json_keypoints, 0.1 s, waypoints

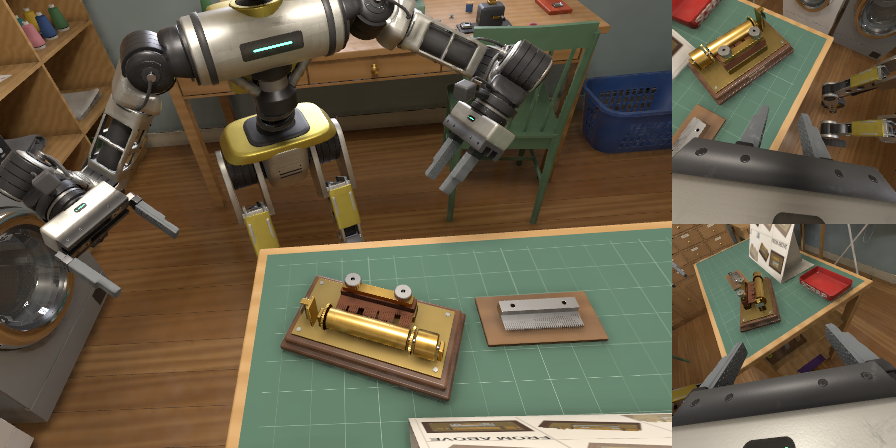R 397 -303 978, 63 59 -50, 69 -73 0, 110. L 414 184 956, 5 -66 -75, -99 6 -12, 42. Base. Camera 891 -141 1413, -69 19 -70, 35 93 -10
{"right": {"points": [320.9, -374.2, 1037.9, 352.0, -255.8, 977.4, 441.2, -350.4, 977.9]}, "left": {"points": [407.7, 262.8, 1045.9, 383.5, 185.8, 951.8, 444.9, 182.4, 959.3]}, "base": [0.0, 0.0, 0.000]}

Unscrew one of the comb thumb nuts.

{"right": {"points": [320.9, -374.3, 1038.2, 352.0, -255.9, 977.9, 441.2, -350.5, 978.3]}, "left": {"points": [452.5, 204.0, 1060.8, 432.4, 159.1, 947.0, 482.8, 129.0, 966.9]}}
